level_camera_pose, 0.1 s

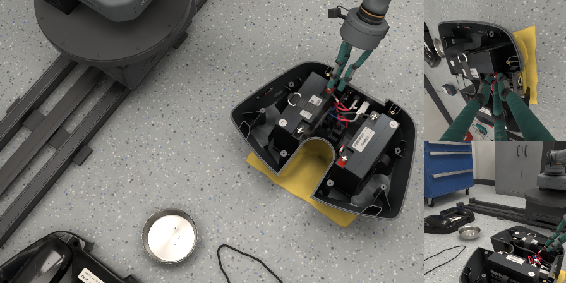R 238 1346 670, -31 85 -43, 3 46 89, 17. Camera 1529, -6 93 36, 100 6 0
R559836418469585457503546589017

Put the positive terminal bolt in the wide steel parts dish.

R559837417470585457503546589017
